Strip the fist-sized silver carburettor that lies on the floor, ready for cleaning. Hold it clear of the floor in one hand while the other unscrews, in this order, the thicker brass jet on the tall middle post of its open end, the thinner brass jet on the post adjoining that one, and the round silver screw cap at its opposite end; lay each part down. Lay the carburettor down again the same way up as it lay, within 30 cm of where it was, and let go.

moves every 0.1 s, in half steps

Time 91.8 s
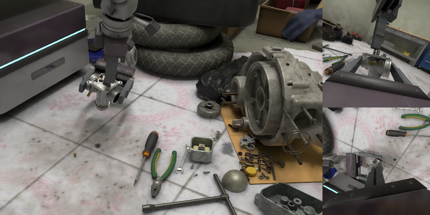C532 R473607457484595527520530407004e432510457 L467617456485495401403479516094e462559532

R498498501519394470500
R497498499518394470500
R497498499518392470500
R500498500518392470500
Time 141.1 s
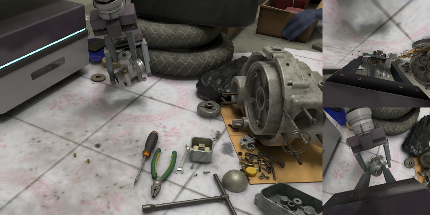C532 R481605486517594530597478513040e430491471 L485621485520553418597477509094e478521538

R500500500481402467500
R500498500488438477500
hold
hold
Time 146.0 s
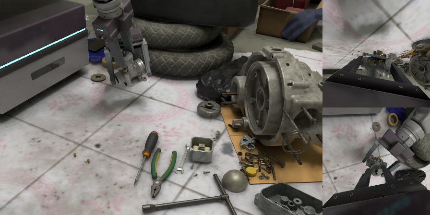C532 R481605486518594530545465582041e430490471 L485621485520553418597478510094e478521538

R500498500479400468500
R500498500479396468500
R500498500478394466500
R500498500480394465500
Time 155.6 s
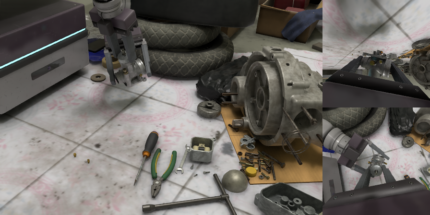C532 R481604486518594530589497455041e430490471 L485621485520553418597477509094e478521538

R500500500478394466500
R500500500478396466500
R500500500480396465500
R500500500481402467500
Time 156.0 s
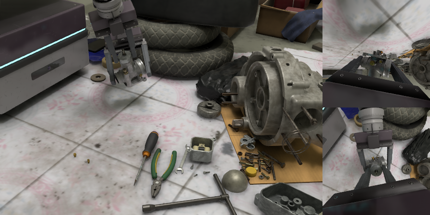C532 R481604486518594530591473532041e430490471 L485621485520553418597477509094e478521538

R500500500488438479500
R500500500496478491500
hold
R500500500499500498500
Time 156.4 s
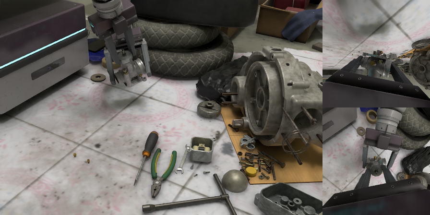C532 R481604485518594530581469549041e430490471 L485621485520553418597477509094e478521538

hold
hold
R501500502500502500513
hold
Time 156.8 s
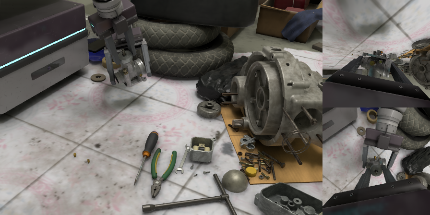C532 R481604486518594529581469550053e430490471 L485621485520553418597477509094e478521538

hold
R500498500
R499498498503508501500
R499498498510544513500
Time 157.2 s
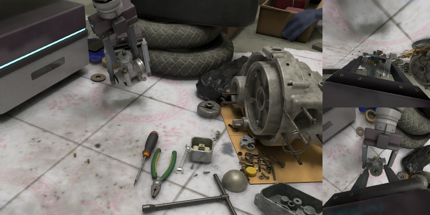C532 R481605485518594530585469544054e430490471 L485620485520553418597478509094e478521538

R500498500516584526500
R500498500518602531500
R500498500521604532500
R500498500521606532500
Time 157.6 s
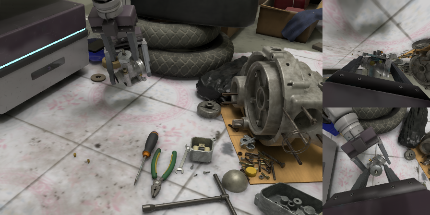C532 R481605485519594529597487480054e430490471 L485621485520553418597478509094e478521538

R500498500522606534500
R498498501522606534500
R498498501521606532500
R500498500521606532500
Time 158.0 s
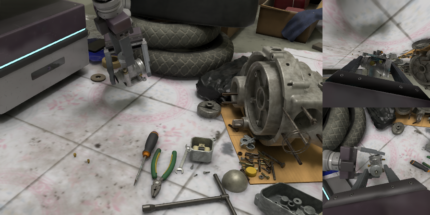C532 R481605486518594529545519412054e430490471 L485621485520553418597478509094e478521538

R500498500521606532500
R500498500521604532500
R500498500521604532500
R500498500521606532500
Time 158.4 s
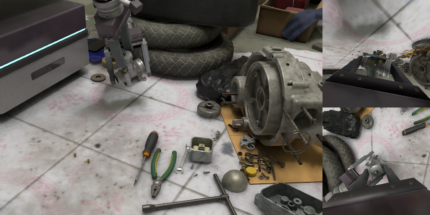C532 R481605486518594529475533409054e430490471 L485621485520553418597478509094e478521538

R500498500521606532500
R500498500523606532500
R500498500523606532500
R498498501522606534500
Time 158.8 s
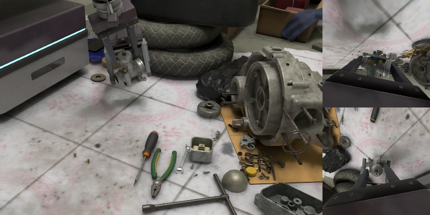C532 R481605486519594530413530461054e430490471 L485621485520553418597478509094e478521538

R498498501522606534500
R500498500521606532500
R499498498521606532500
R500498500521606532500
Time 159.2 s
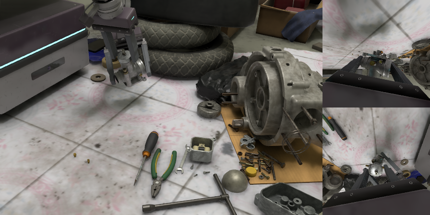C532 R481605485518594530412502548054e430490471 L485621485520553418597478509094e478521538

R500498500521606532500
R500498500521604532500
R500498500521604532500
R500498500521606532500
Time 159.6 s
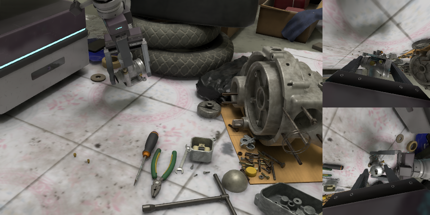C532 R481605485518594530474475593054e430490471 L485621485520553418597478509094e478521538

R498498501521606532500
R500498500521606532500
R500498500520598531500
R500498500513562520500
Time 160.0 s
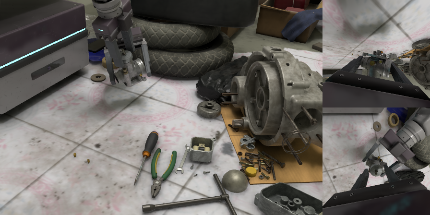C532 R481605486519594530548465580054e430490471 L485621485520553418597478509094e478521538

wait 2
R498498501500500500500
hold
R500498500
R500498500499500498460
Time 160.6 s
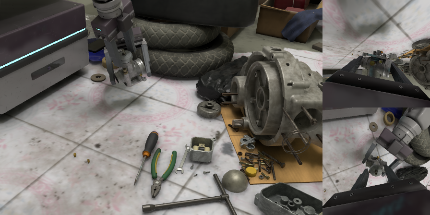C532 R481605486518594530552465578054e430490471 L485621485520553418597478509094e478521538

R500498500499500498460
R500498500500500500460
R500498500500500500490
R500498500499492498490
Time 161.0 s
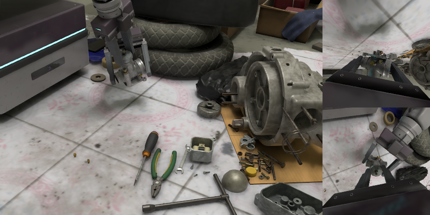C532 R481605486519594530551465578040e430490471 L485621485520553418597478509094e478521538

R500498500492456486490
R500498500483418472500
R500498500479398468500
R500498500478396466500
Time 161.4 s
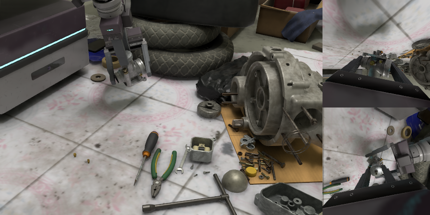C532 R481605486518594530501469595040e430490471 L485620485520553418597478509094e478521538

R500498500478396466500
R499498498478394466500
R500498500478394466500
R500498500478394466500
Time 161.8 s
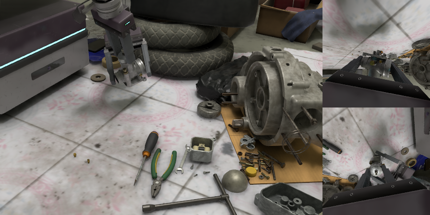C532 R481605486518594530421496562040e430490471 L485621485520553418597477509094e478521538

R500498500478394466500
R500498500479394468500
R500498500479396468500
R500498500480396465500
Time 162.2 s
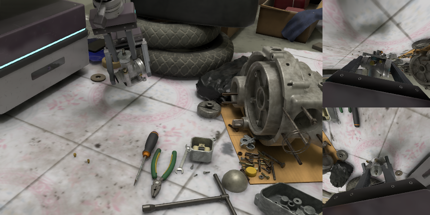C532 R481604486518594529403522487040e430490471 L485621485520553418597477509094e478521538

R500498500480394465500
R500498500478394466500 L500496500499500503500
R500498500478394466500
R500498500480394465500
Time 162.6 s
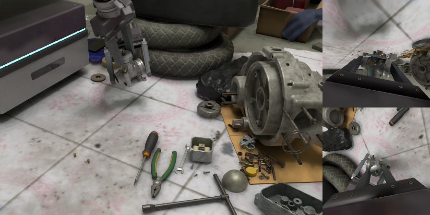C532 R481604486518594529450534421040e430490471 L485621485520553418597478509094e478521538

R500500500481396467500
R500500500479396468500
R500498500478394466500 L500496500
R498498501478394466500
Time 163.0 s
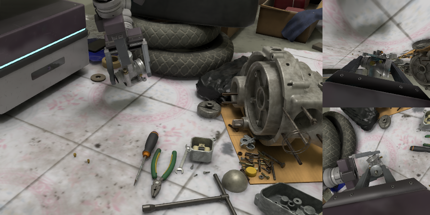C532 R481604486518594529528524407040e430490471 L485621485520553418597478509094e478521539

R498498501478394466500
R500500500479394468500
R500500500479394468500
R499498498478394466500
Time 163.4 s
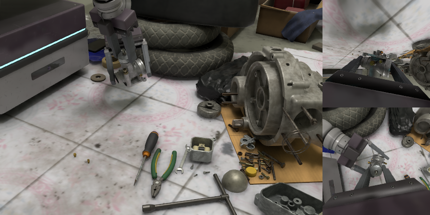C532 R481605486518594530589497455040e430490471 L485621485519553418597478509094e478521539

R498498501478394466500
R498500501478396466500
R500500500478396466500
R500498500480402469500
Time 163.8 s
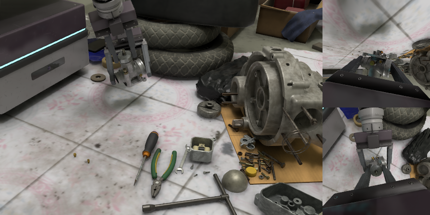C532 R481604486518594530591473531040e430490471 L485621485520553418597478509094e478521539

R500498500487438480500
R500500500496476491500
hold
hold
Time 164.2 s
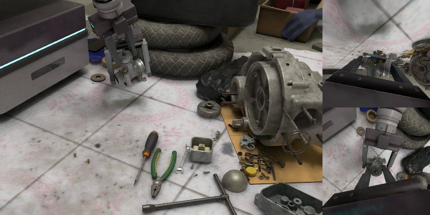C532 R481605486518594530581469549040e430490471 L485621485520553418597478509094e478521538

R500498500500502500514
hold
hold
hold
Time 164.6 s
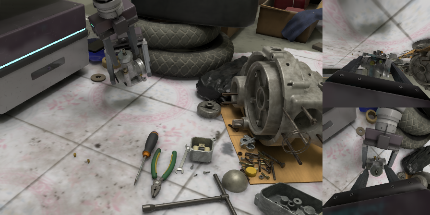C532 R481605486518594530582469548054e430490471 L485621485519553418597478509094e478521539

R500498500501508502500
R500498500507544512500
R498498501516582526500
R498498501521600532500
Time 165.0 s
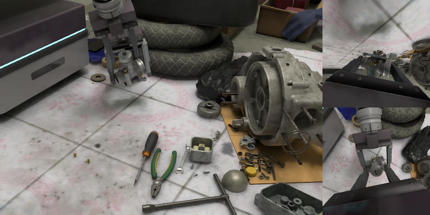C532 R481605486518594530597478509054e430490471 L485621485519553418597478509094e478521539

R499498498521606532500
R499498498521606532500
R500498500521606532500
R500498500521606532500
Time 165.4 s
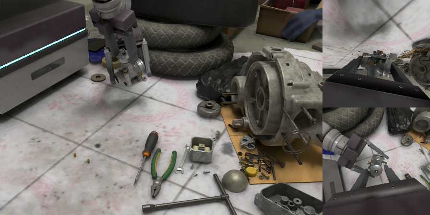C532 R481605485519594529576505435054e430490471 L485621485519553418597478509094e478521539

R500498500521606532500
R500498500522606534500
R500498500522604534500
R500498500521604532500
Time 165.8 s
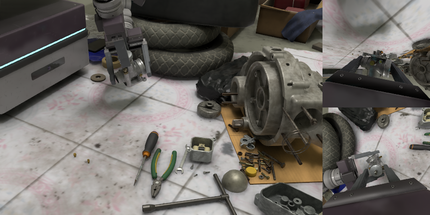C532 R481605485518594529505529404054e430490471 L485621485519553418597478509094e478521539

R498498501521606532500
R498498501521606532500
R500498500521606532500
R500498500521606532500
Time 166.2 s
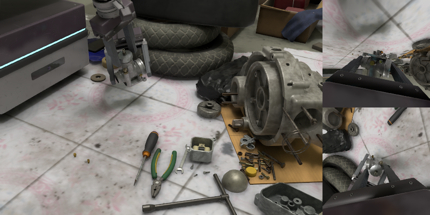C532 R481605486518594529430533437054e430490471 L485621485519553418597478509094e478521539

R500498500521606532500
R500498500521606532500
R500498500521606532500
R500498500523606532500
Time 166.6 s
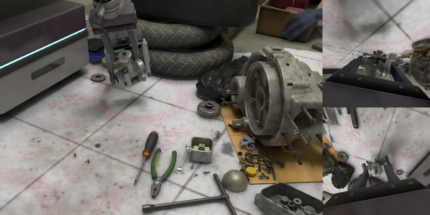C532 R481605486518594529402516511054e430490471 L485621485519553418597478509094e478521539

R500498500523606532500
R500498500521604532500
R500498500521604532500
R498498501521606532500
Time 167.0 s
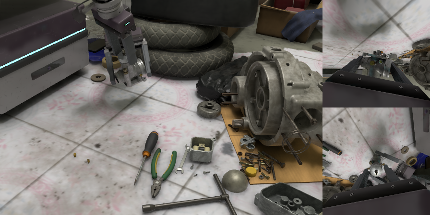C532 R481605486519594530438488578054e430490471 L485621485519553418597478509094e478521539

R498498501522606534500
R500498500521606532500
R500498500521606532500
R500498500521606532500
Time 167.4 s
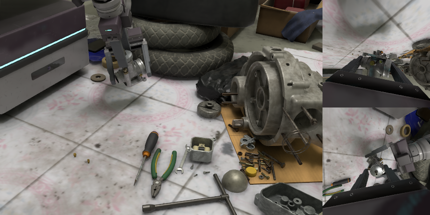C532 R481605486519594530516467593054e430490471 L485621485519553418597478509094e478521539

R500498500520598531500
R500498500512562521500
hold
hold
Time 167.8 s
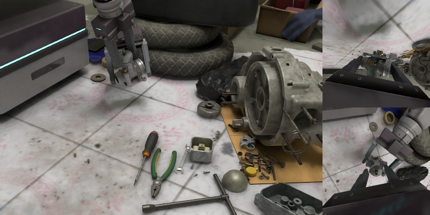C532 R481604486518594529553466578054e430490471 L485621485519553418597478509094e478521539

hold
R499496498
R499494498501500497460
R497496499502500499460
R497498499500500500460
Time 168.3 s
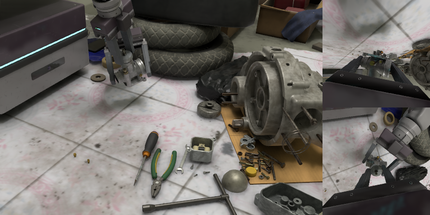C532 R481604485518594530552465578041e429490471 L485621485519553418597478509094e478521539

R500498500500500500460 L500496500499500498500
R500498500497494497500
R500498500490456487500
R500498500484416474500
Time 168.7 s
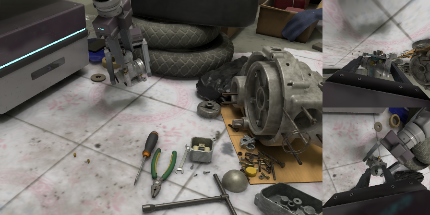C532 R481604485518594530531466589041e429490471 L485621485520553417597478509094e478521539

R500498500479398468500
R498498501478396466500
R500498500479396468500
R500498500479394468500
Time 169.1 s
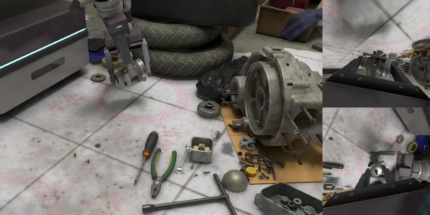C532 R481604485518594529453482586041e429490471 L485621485520553417597478509094e478521539

R499498498478394466500
R500498500480394465500
R500498500479394468500
R500498500478394466500
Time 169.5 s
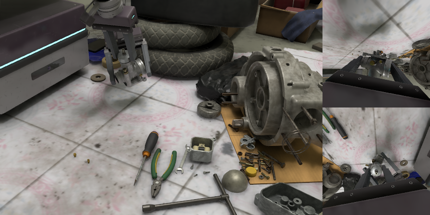C532 R481604485518594529404510527041e430490471 L485621485520553417597478509094e478521538

R500498500480396465500
R500498500480396465500
R500498500478394466500
R500498500478394466500
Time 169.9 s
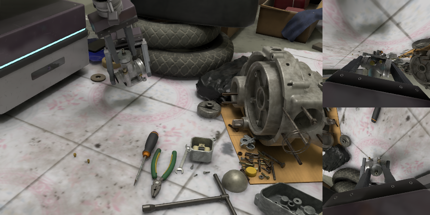C532 R481604485518594529419531450041e429490471 L485621485520553417597477509094e478521538

R500498500480394465500 L501496502500498504500
R500498500481394467500
R500498500479396468500 L500496500
R498500501478396466500
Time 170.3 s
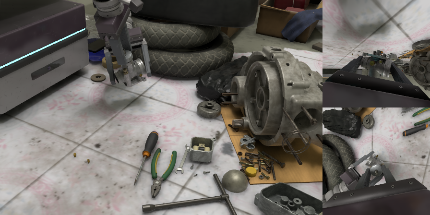C532 R481604485518594529487532406041e430490471 L485621485520553418597479509094e478521538

R498500501478394466500
R498498501479394468500
R498498501479394468500 L500496500500500500500
R497500499478394466500
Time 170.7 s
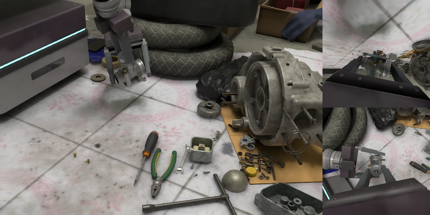C532 R481604485519594530564512424041e429490471 L484621485520553418597479509094e478521539

R497500499478394466500
R500500500478394466500
R500498500477394467500
R500498500477394467500
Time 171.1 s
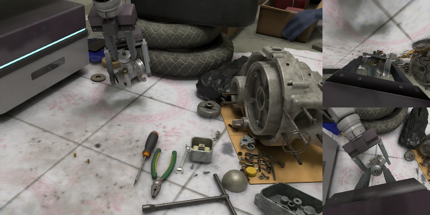C532 R481604485518594530598483492041e429490471 L485621485520553418597478509094e478521538

R500500500478396466500
R499500498482402469500
R499498498487438480500
hold
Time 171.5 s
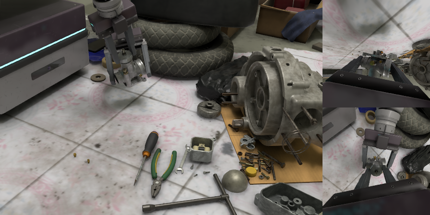C532 R481604485518594530582469548041e430490471 L485621485520553418597478509094e478521538

hold
R500500500499500498500
hold
hold
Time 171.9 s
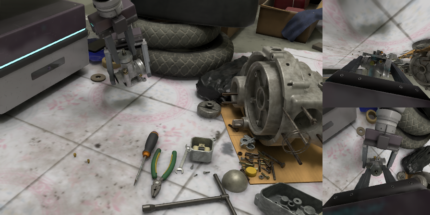C532 R481604485518594529582469548041e429490471 L485621485520553418597478509094e478521538

R500498500500500500513
hold
hold
hold
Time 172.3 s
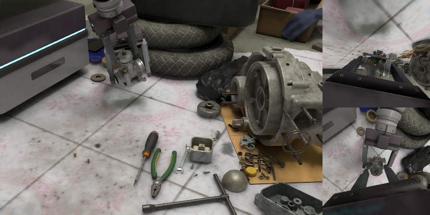C532 R481604485518594529582469548054e430490471 L485621485520553418597479509094e478521538

R500498500503508501500
R500498500509544511500 L500496500499500498500
R500498500516582526500
R500498500521602532500
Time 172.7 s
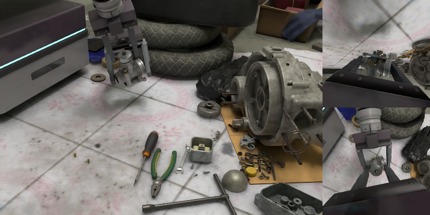C532 R481604485518594530597478509054e429490471 L485621485520553417597478509094e478521538

R500498500521606532500
R500498500521606532500
R500498500521604532500
R500498500521604532500
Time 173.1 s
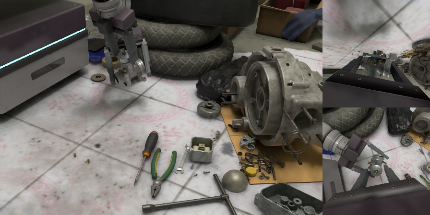C532 R481604485519594530576505435054e429490471 L485621485520553417597478509094e478521538

R500498500522606534500
R498498501522606534500
R497498499521604532500
R500498500521604532500
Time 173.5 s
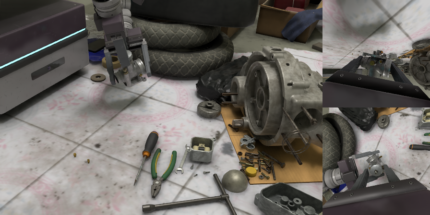C532 R481604485518594529505529404054e429490471 L485621485520553417597478509094e478521538

R500498500521606532500
R500498500521606532500
R500498500521606532500
R500498500521604532500
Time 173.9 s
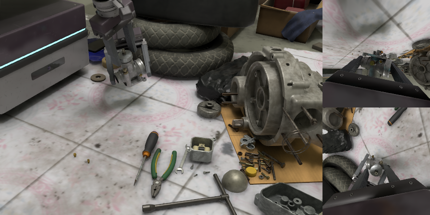C532 R481604485518594529430533436054e429490471 L485621485520553417597478509094e478521538

R498498501521604532500
R500498500521606532500
R500498500523606532500
R500498500523606532500
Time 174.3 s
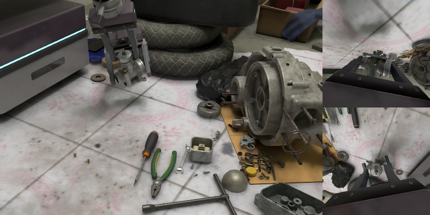C532 R481604485519594530402516510054e429490471 L485621485520553417597478509094e478521538

R500498500521606532500
R500498500521606532500
R500498500521604532500
R500498500521604532500
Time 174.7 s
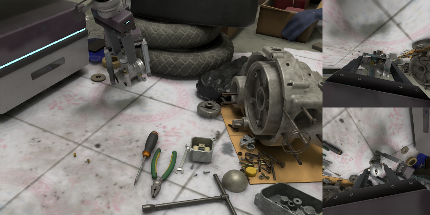C532 R481604485519594530438488577054e429490471 L485621485520553417597478509094e478521538

R500498500521606532500
R498498501521606532500
R500498500521606532500
R500498500521606532500
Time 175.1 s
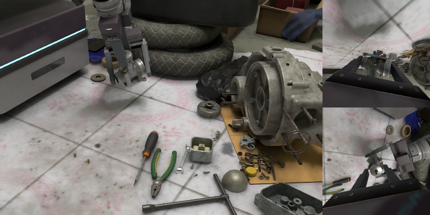C532 R481604485519594529515468593054e429489471 L485621485520553417597478509094e478521538

R500498500520598531500
R500498500513562520500
hold
hold
